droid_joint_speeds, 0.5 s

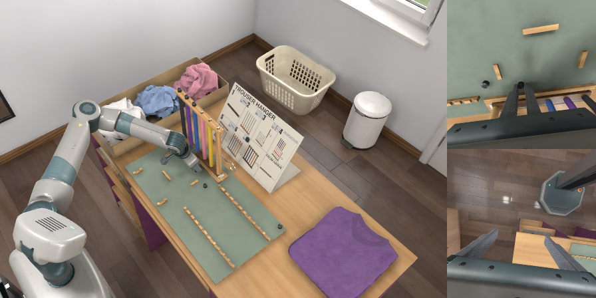R joints 31 108 -9 125 -63 100 -149, 332 -505 312, 0 0 -100, 0 100 0, 128. L joints 95 51 -112 100 72 -59 57, 688 330 31, 34 0 -94, 0 100 0, 17. Torso joints 658. Base. Camera 143 -552 1442, 39 49 -78, 79 -62 0

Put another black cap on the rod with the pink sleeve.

[0.01, 0.00, -0.01, 0.00, 0.00, 0.00, 0.00, 0.00, 0.11, 0.02, 0.01, 0.04, 0.09, -0.08, -0.03, 1.00, 0.001, 0.000, 0.000, 0.000]
